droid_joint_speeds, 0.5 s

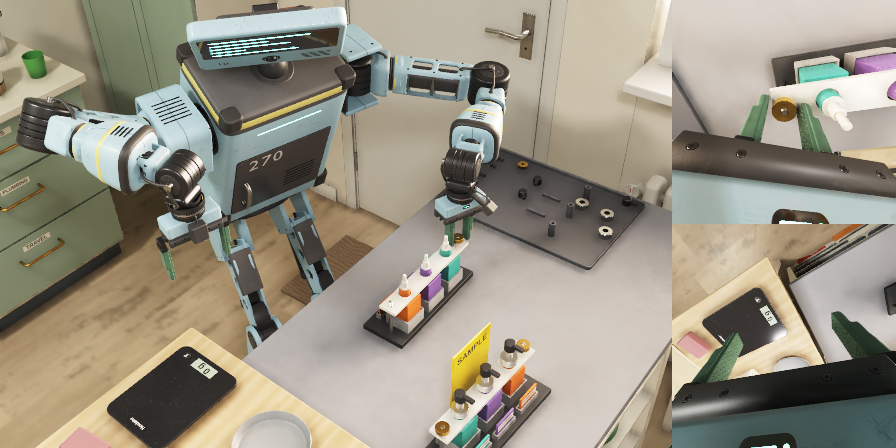R joints 9 125 25 116 123 -81 35, 403 -362 324, 0 0 -100, 0 100 0, 110. L joints 108 52 -91 109 -96 85 53, 474 250 117, 0 -1 -100, -8 -100 1, 36. Torso joints 427. Base. Camera 1574 -738 1362, -67 40 -63, 55 83 -6

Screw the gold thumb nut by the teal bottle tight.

[0.00, 0.00, 0.00, 0.00, 0.00, 0.00, 0.00, 0.00, -0.03, 0.00, 0.05, 0.01, -0.03, 0.02, 0.44, 1.00, 0.000, 0.000, 0.000, 0.000]
